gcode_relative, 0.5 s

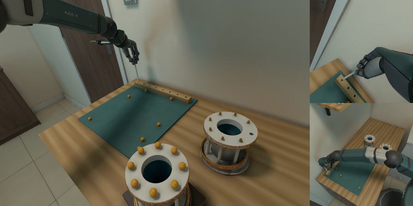R 770 352 155, 13 6 -99, 90 42 14, 0, tips 15 40 124, 21 59 125, 4 49 126. Base. Camera 403 -362 425, 44 70 -57, 79 -61 -13

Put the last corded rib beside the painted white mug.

G91 G1 X-3.1 Y-72.1 Z10.5 A0.2 B-0.1 C-4.9 S0.0
